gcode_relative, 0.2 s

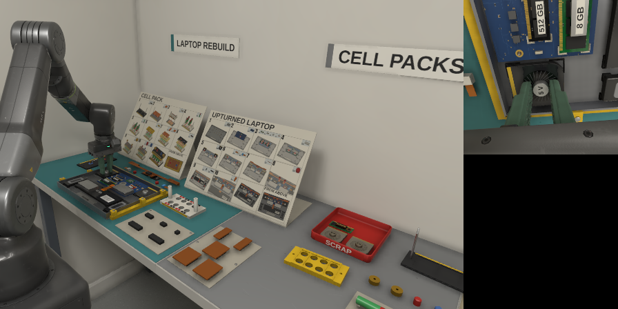R 515 385 28, 0 10 -99, -100 0 0, 20. Base. Camera -93 -727 553, 73 59 -35, 64 -77 3

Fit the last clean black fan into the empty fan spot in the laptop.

G91 G1 X0.0 Y0.0 Z0.0 A0.0 B0.0 C0.0 S28.1
